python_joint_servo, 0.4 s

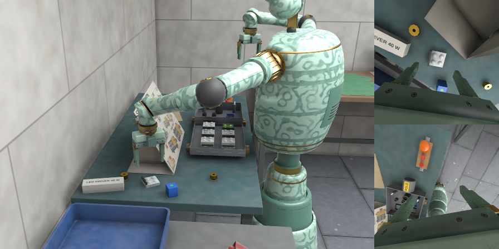R joints 126 71 -112 105 -117 116 -156, 419 -398 309, 1 0 -100, -50 -87 -1, 110. L joints 52 90 -70 97 110 -80 -1, 341 546 99, 0 -1 -100, -52 -85 1, 86. Torso joints 400. Base. Camera -519 1526 792, 53 -75 -39, -82 -57 0
right.servo_j([2.196, 1.245, -1.959, 1.837, -2.047, 2.021, -2.725])
right.gripper.move(0.110)
left.servo_j([0.900, 1.568, -1.220, 1.691, 1.923, -1.398, -0.022])
left.gripper.move(0.086)
torso.move(0.400)
base.move(0.000, 0.000, 0.000)

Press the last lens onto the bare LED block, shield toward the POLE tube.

left.servo_j([0.841, 1.508, -1.259, 1.634, 1.846, -1.275, -0.061])
